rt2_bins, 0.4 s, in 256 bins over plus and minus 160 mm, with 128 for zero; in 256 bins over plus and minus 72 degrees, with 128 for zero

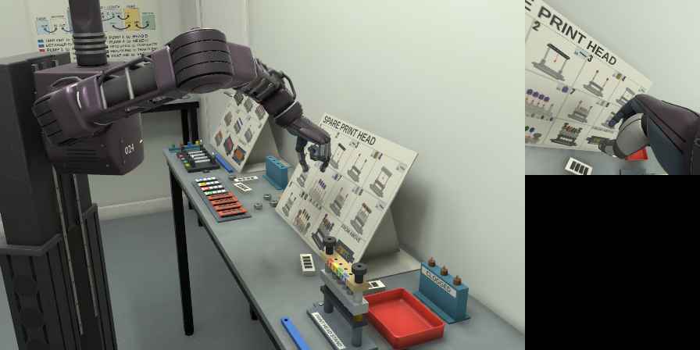R 515 29 215, 0 0 -100, 100 4 0, 13, tips 13 21 105, 13 57 105, 5 36 62, -8 34 55, -18 33 50. Base. Camera 584 -1013 559, -16 93 -33, 99 16 -3

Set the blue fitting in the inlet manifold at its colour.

0 128 128 128 128 128 128 214 128 128 128 128 128 128 128 128 128 128 128 128 128 128 128 99 210 152
